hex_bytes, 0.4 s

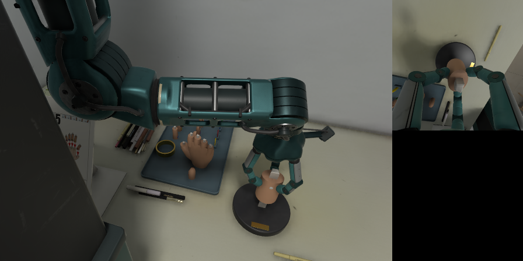R 178 436 326, 8 99 -9, -45 -4 -89, 36, tips 0 -26 151, 23 13 151, -23 13 151. Base. Camera 553, 2 67 74, 100 -3 0

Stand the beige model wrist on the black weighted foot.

7F97FB82D8047FA81EDB78008008007F27FF7FE80D800800800800800
